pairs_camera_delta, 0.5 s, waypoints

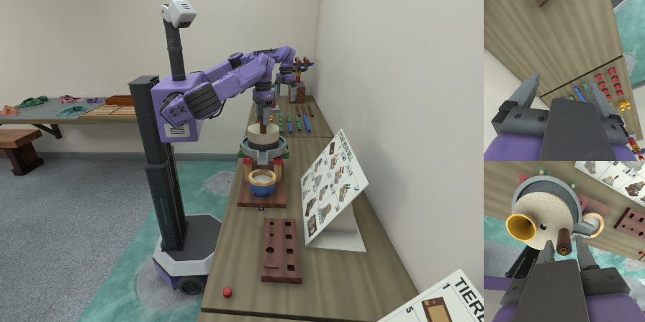R 88 -171 1048, 4 88 48, 40 42 -81, 44. L 228 -337 1344, 4 88 47, -66 -33 67, 94. Base. Camera 1434, -4 -88 -47

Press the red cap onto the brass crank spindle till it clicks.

R: position x=+21 y=-10 z=-76 grip=-4 | L: position x=+0 y=+0 z=+0 | base forward=+0 left=+0 turn_left=+0.0
